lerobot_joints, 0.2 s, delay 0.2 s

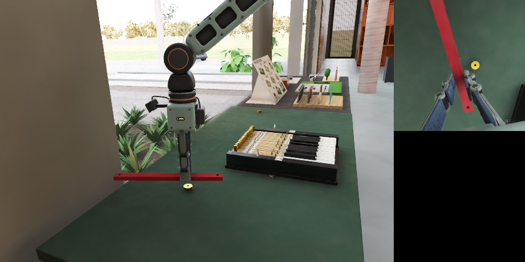R joints -7 61 11 67 -12 52 -1, 647 147 72, 2 1 -100, 36 -93 0, 21. Torso joints 445. Base. Camera 319 727 405, 42 -85 -32, -90 -43 -5
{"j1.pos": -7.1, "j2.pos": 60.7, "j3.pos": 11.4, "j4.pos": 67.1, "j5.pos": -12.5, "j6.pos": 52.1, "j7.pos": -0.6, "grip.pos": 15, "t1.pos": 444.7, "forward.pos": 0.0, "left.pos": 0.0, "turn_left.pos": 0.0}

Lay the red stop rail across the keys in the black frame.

{"j1.pos": 6.5, "j2.pos": 50.8, "j3.pos": 16.1, "j4.pos": 82.1, "j5.pos": -16.5, "j6.pos": 48.7, "j7.pos": -25.0, "grip.pos": 0, "t1.pos": 444.7, "forward.pos": 0.1, "left.pos": 0.0, "turn_left.pos": 0.0}
